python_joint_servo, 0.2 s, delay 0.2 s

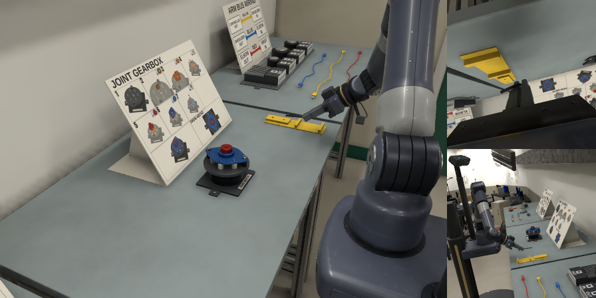R joints 77 43 97 67 56 50, 327 -393 66, 77 6 -63, -8 100 0, 5. Torso joints 489. Base. Camera 114 700 584, 36 -78 -51, -91 -42 0
arm.servo_j([1.342, 0.742, 1.699, 1.177, 0.982, 0.879])
arm.gripper.move(0.005)
torso.move(0.489)
base.move(0.000, 0.000, 0.000)

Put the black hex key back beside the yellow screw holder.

arm.servo_j([1.426, 0.880, 1.655, 1.345, 1.028, 0.718])
arm.gripper.move(0.000)
